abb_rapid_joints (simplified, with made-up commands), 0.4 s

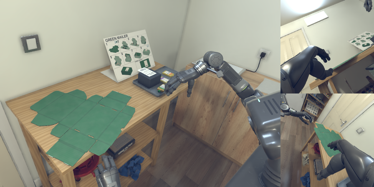R joints 94 56 -52 95 110 -80 -23, 509 -216 1044, 8 17 -98, 41 89 19, 96, tips 15 -12 123, 21 106 124, 4 106 125, -13 107 122, -28 104 102. L joints 33 70 -62 132 -72 -54 121, 479 206 888, 90 -25 -34, -33 8 -94, 28, tips 16 -25 124, 23 -68 125, 6 -68 124, -10 -40 65, -22 -39 59. Torso joints 181. Base. Camera 99 435 1531, 60 -57 -56, -64 -76 9
T_ROB_R: MoveAbsJ [94.4,56.1,-51.7,95.1,109.9,-80.2,-22.6], v10, fine, tool0;
T_ROB_R: g_MoveTo 96.0;
T_ROB_R: Set_thumb [15.0,-12.1,123.0];
T_ROB_R: Set_index [21.1,105.7,124.2];
T_ROB_R: Set_middle [4.0,106.4,125.3];
T_ROB_R: Set_ring [-12.5,106.8,121.6];
T_ROB_R: Set_little [-28.1,104.4,102.2];
T_ROB_L: MoveAbsJ [32.5,70.2,-62.1,131.8,-72.0,-54.1,121.1], v10, fine, tool0;
T_ROB_L: g_MoveTo 28.0;
T_ROB_L: Set_thumb [15.7,-25.1,123.6];
T_ROB_L: Set_index [23.3,-67.8,124.6];
T_ROB_L: Set_middle [6.0,-68.4,124.4];
T_ROB_L: Set_ring [-9.7,-40.4,65.1];
T_ROB_L: Set_little [-21.5,-39.4,58.9];
Set_torso [181.3];
Set_base [0.0,0.0,0.0];

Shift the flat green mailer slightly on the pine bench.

T_ROB_R: Set_thumb [14.9,-12.0,123.1];
T_ROB_R: Set_index [21.1,105.6,124.3];
T_ROB_R: Set_middle [3.9,106.3,125.3];
T_ROB_R: Set_ring [-12.6,106.7,121.6];
T_ROB_R: Set_little [-28.2,104.3,102.2];
T_ROB_L: MoveAbsJ [30.8,60.3,-63.1,118.0,-93.6,-60.5,133.9], v150, fine, tool0;
T_ROB_L: g_MoveTo 33.5;
T_ROB_L: Set_thumb [14.8,-21.8,124.3];
T_ROB_L: Set_index [23.7,-70.6,125.4];
T_ROB_L: Set_middle [6.0,-70.6,125.1];
T_ROB_L: Set_ring [-10.7,-40.4,66.1];
T_ROB_L: Set_little [-21.4,-38.4,59.8];
Set_base [0.1,-0.2,0.0];
